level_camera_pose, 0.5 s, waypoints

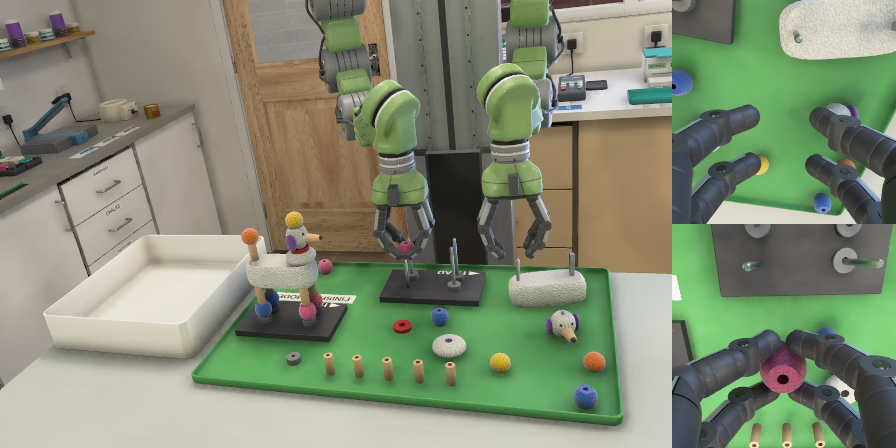R 52 506 1020, 0 100 -1, 95 0 -32, 3, tips 19 -9 145, 18 9 146, -18 9 145, -18 -11 146. L 226 498 957, -2 99 -10, 99 1 -16, 32, tips 18 24 147, 18 -24 147, -18 -24 147, -18 24 147. Base. Camera 647, -6 40 92, 99 15 0
R513626505500600499595500468003t500500500i500500500m500500500r500500500 L556625489498599490599501484032t500500500i500500500m500500500r500500500 B500500500

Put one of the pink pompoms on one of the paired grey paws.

R532624514500600500595500468000t499511495i500483492m500485493r500518491 L565629481499600500599500484032r500499500
